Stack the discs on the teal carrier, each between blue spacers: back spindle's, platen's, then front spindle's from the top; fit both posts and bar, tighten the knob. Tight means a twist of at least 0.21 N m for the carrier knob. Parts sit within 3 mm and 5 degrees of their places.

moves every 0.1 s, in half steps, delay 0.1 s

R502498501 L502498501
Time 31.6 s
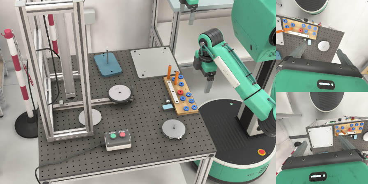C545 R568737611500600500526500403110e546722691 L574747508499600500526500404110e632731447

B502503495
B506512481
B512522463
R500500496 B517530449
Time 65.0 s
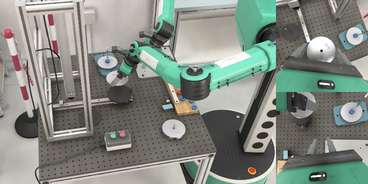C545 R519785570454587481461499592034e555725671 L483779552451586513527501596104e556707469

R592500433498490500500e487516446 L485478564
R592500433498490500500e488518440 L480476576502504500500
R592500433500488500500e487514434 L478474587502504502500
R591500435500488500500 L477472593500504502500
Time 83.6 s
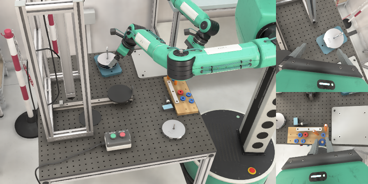C545 R563777578453586481462499593025e556728674 L484780577451586516532500595110e550709486

R410476532500506500500 L568502410498492498500
R401490526500506500500 L570506410500492498500
R397494523500506502500e515480536 L569506412500492498500
R397496522500506502500e511480527 L569506412500492498500
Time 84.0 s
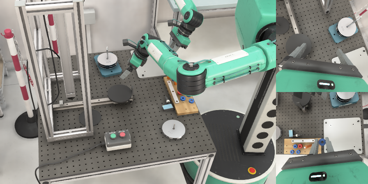C545 R541774584453587484467499594025e560722685 L499780558451586513526500596110e558708466

R399496524500506502500 L569504412498492500500
R399496524500504502500 L569506412498492500500
R399496524500504500500 L569506412500492498500
R397496523500506500500e496490497 L569506412500492498500
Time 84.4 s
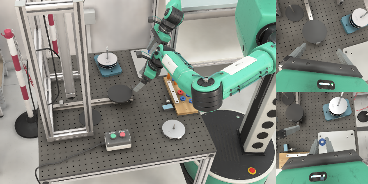C545 R518773590452587486470499595025e562720688 L514782539450586510521500598110e571708448

R399496522500506502500e492490488 L569506412500492500500
R399496522500506502500e492494488 L569504412500492500500
R399496524500506502500e490496481 L569504414498494500500
R399496524500506502500 L570506417498494500500
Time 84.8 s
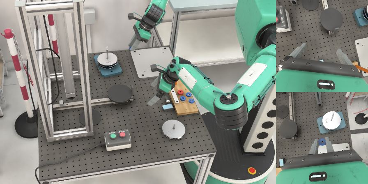C545 R495773595451587488475499597025e560718686 L529783519449586508515500599110e589708431

R399496522500506502500 L569506416500492500500
R407500524 L566518418500492500500
R420504522500504500500 L563532423500492498500
R443504519500504502500 L552548437500494498500
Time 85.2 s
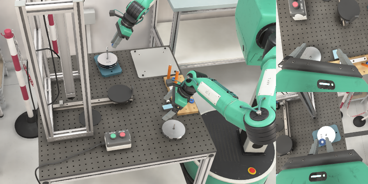C545 R474773600451587490478499598025e557718680 L543787501449586505509500600110e612710420

R469504512 L539558451500496500500
R486502507 L525548468
L513532484498498500500
L505514495
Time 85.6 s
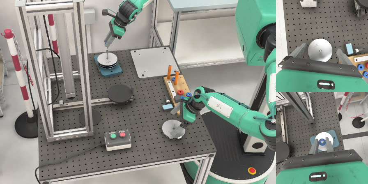C545 R469774601450586490479499598025e556719678 L549798493449586504507500600110e620712417

hold
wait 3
R504498503
L499496504
R503498505
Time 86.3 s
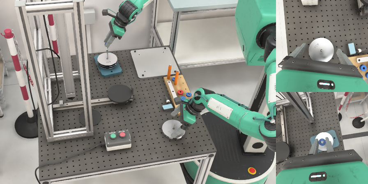C545 R470774601450586490479499598025e556719678 L549799492449586503507500600110e619713417

L502498502
hold
hold
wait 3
R500504502500502498500 L502508502
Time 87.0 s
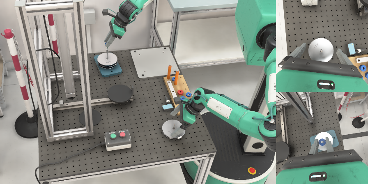C545 R470774602450586490479499598025e557719678 L548799493449586503507500600110e619713417

R500512502 L502516502
R500518500 L502518502
R502522500 L502516502
R504536501 L502512502e485500505
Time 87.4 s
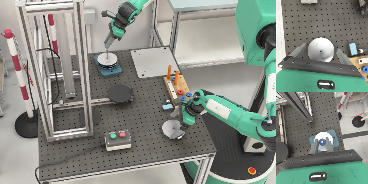C545 R469777602451587491480498598025e556720677 L548802493449586503507500600110e617714418

R504550503 L502508502
R502558502 L502504502
R502560502
R502548502
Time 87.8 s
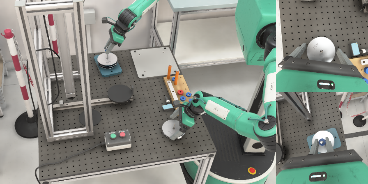C545 R469789602451587491479499598025e557727676 L548804493449586503507500600110e616714418

R502534502e500512492 L502498500
R502518500
R502510500
hold
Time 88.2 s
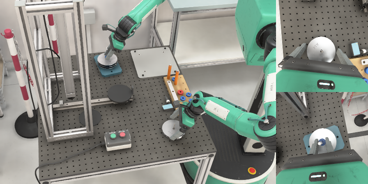C545 R469796602451587491479498598025e557729675 L548804493449586503507500600110e616714418

hold
hold
R504498503500502500514 L502498502500500502493
R502498502500502500509
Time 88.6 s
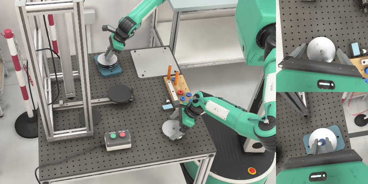C545 R469796602451587491480498598027e557729675 L548804493449586503507500600110e616714418

L502498502500500500497
hold
hold
hold
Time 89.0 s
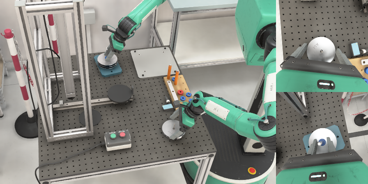C545 R469796602451587492480498598034e557729675 L548804493449586503507500600104e616714418

R509488504 L502488500500500500492
R518474504 L502474500
R527454506 L504450503
R540442504 L498430508
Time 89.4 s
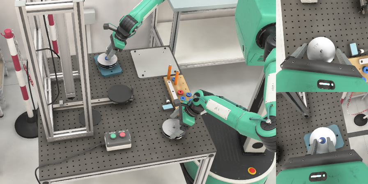C545 R473791602451587492480498598034e558726678 L548799493449586503507500600104e619712417

R561456482500494500500 L482422527500502500500
R578480461500490500500 L463426550500504500500
R584496448500490500500 L442448563500506500500e409484534
R587500447500490500500 L428470571498506500500e391486545
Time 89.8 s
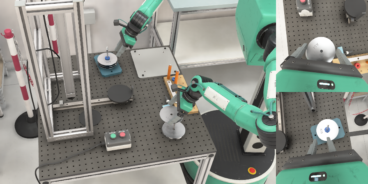C545 R488785595451586489475498597034e559725682 L541784502449586505510500600104e610709420

R589498445500488498500 L425478574500506500500e391486553
R589498445500488498500 L427480575500506502500
R591498443498490500500e493504484 L428480573500506502500
R590498443498490500500 L426482572500506502500
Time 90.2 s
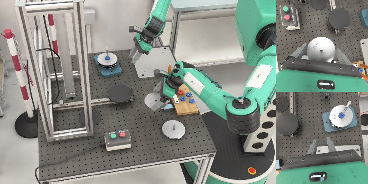C545 R507785582452586484467499594034e558726679 L524780518450586507514501599104e587706432

R589498445500488500500 L425480574500506502500
R589500445500488500500 L427480577500506500500
R589498443500488500500 L430480579500506500500
R589498443500488500500e485508454 L434480582500506502500
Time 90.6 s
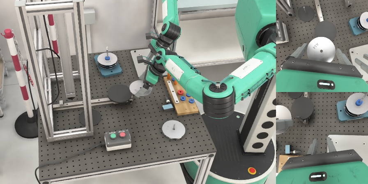C545 R527785569454586480459499591034e556729672 L507776535450586509519501598104e571704448

R589498445500490500500 L440482583500506502500
R589498445500490498500 L443480586502506500500
R589498445500488498500 L446480591502506500500
R589498443500488500500 L450480594500506502500e453496586
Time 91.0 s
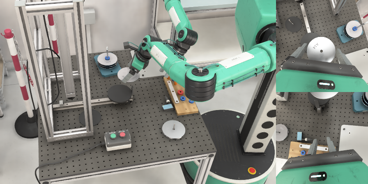C545 R546785556456587476451499587034e553731660 L494773554451586511523500597104e559704465

R589500443500488500500 L454482595500506502500e456496593
R587502445500488500500 L456480595500508502500e462500594
R585516446498490500500 L458482595502506500500e468502593
R582532450498490500500 L458482595502506500500e474502595
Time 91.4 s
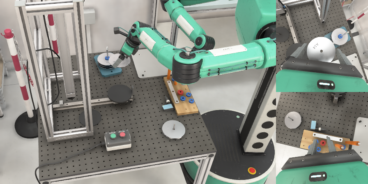C545 R565787544458587472444500583034e552737644 L483769575452587514528500596104e550703485

R566546459500492500500e511538445 L455480597500506502500
R549556469500494500500e514534460 L456486595500506502500
R530544482500496500500 L458500585502506502500
R516530491 L463520570502506502500
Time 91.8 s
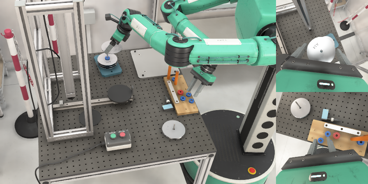C545 R576797537459586470440499580034e555744633 L473768596453587516532500595104e546704507

R507514497 L472522545
R504504501 L485518523
L494510507
hold
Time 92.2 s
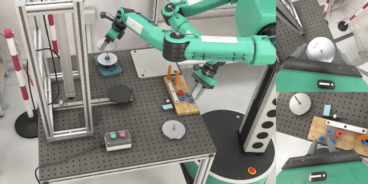C545 R577799536460587470440499580034e555745633 L469772603452586517533500594104e546708516

hold
hold
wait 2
R500500498 L504498501
L504498499
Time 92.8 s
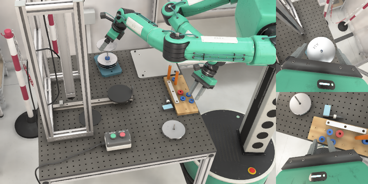C545 R577799536460587470440499580034e555745633 L469772602452586517534500594104e546708516

hold
hold
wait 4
R496508497 L504504501498502500500
R493516494 L504510501
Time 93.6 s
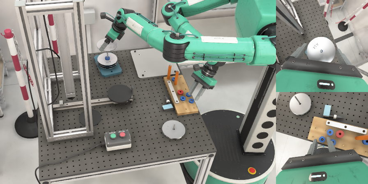C545 R576800536460587470440499580034e555746633 L469773602452586517534500594104e546709516

R493518492 L502516500
R495516493498498502500 L502520500
R498512498 L502530500
R502508500500500500500 L502542498
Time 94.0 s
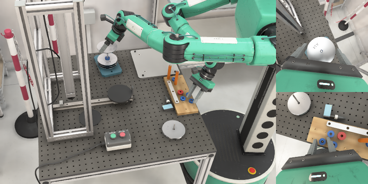C545 R575804534459586469439500579034e556747633 L469777602453586517534500594104e546712517

R502504500 L502552498
L504556499
R502500500 L502546500
L502532500
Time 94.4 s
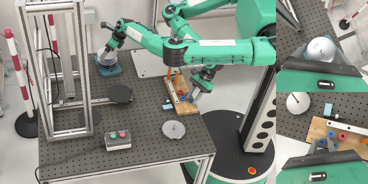C545 R575805534460586470439500579034e556748633 L469789602453587517534501594104e547719519

L504518501
L504510499
L502502498
hold
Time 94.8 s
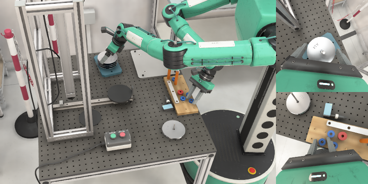C545 R575805535460586470439500579034e556748633 L469793602453586517534500594104e547721519

hold
R502498500500500500493 L502500500500500500514
hold
R500498500500500500495
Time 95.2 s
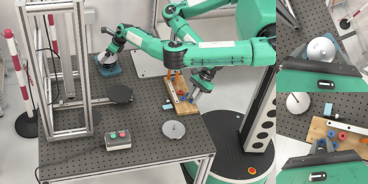C545 R575805535460586470439500579027e556748633 L469793602453586517534500594110e547721519

hold
hold
hold
R502488500500500500493 L509486498
R502472502 L516472491e498478481
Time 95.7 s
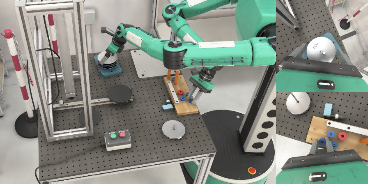C545 R575804535460586470439500579025e556747633 L469793602453586517534500594110e547720518

R492448509500502500493 L527450477e493462464
R478430516 L539440459500498500500
R463424529500504500500 L546456434500496500500
R450430545500508500500e483448554 L547478412498494498500
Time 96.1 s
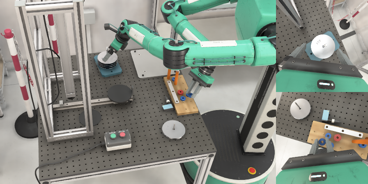C545 R571792537460586470440500580025e553740638 L476782596452586517534501594110e547711504

R438448561502512500500 L547494402498492498500
R430464569502512500500 L549500400500492500500
R430474573500512500500 L549504400500494500500e527492401
R429474575500512502500 L550504398500494498500
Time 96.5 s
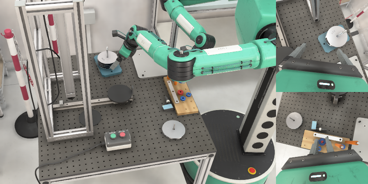C545 R557782551457587474447500585025e552731655 L486781574451586514529501596110e551708482

R428474573500512502500 L550504398500492498500
R426476570500512500500 L551504400498492500500
R421474565500512500500e515468566 L555504403498494500500
R418474561502514500500 L560504406500494500500e550494418
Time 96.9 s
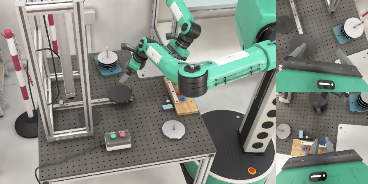C545 R540777567455586478455500589025e555725672 L496782552450586511524501597110e561708461

R415474554502514500500 L564504407500492500500
R412474549500512500500 L567504412500492498500
R407474544500512502500 L572504417500494498500
R406474540500512502500 L578504420498494500500
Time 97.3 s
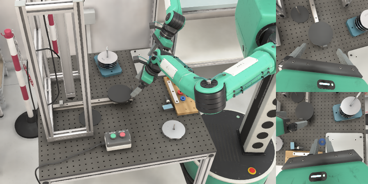C545 R520771578453587483464499593025e557720680 L510783532450586509518500598110e575707443

R405476535500512500500e499482504 L579504423498494500500
R403476533500512500500e495478495 L581502425500494500500
R403480533500512502500 L581504425500494500500
R406488538500510502500 L579506425500492498500
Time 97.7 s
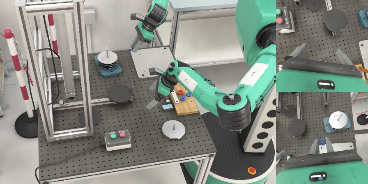C545 R498766586452587487473499596025e557716680 L528784515449586507514501599110e594708428

R407502544500508502500 L577516426500492498500
R411514547500508502500 L574532432500494500500
R423528547 L559548443500496500500
R438534544500502500500 L544558454500496500500
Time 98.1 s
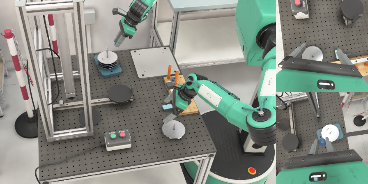C545 R478768595451587490479499598025e556718678 L544790499449586505509500600110e615711419

R458530534 L527548471
R477518520 L513532484
R492508511 L508516493
hold
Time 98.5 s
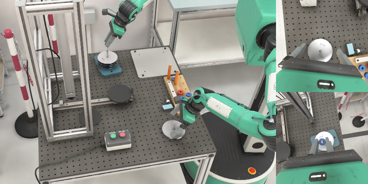C545 R469774602451587491480499598025e556720678 L548799493449586504508500600110e619713417

hold
hold
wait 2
L501496504
R504498503 L499496504
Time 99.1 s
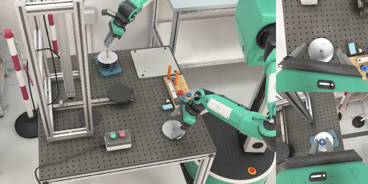C545 R469774602451587491480499598025e556720678 L549799493449586504508500600110e619713417

hold
R504498503
hold
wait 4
R502506500500500502500 L504508503
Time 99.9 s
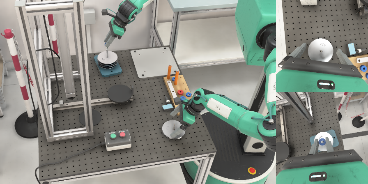C545 R470774602451587491479499598025e556720678 L548799493449586504508500600110e619713417

R502514500 L504516501498500500500
R502522502 L502520500
R502530502 L502518502
R502548500e500518492 L502512502
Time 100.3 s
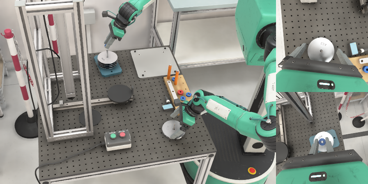C545 R469778602450586491479499598025e557723678 L548803493449586503508501600110e616714418

R502560500 L502506500e489498504
R502556502 L502504500500498500500
R502542502
R504528503
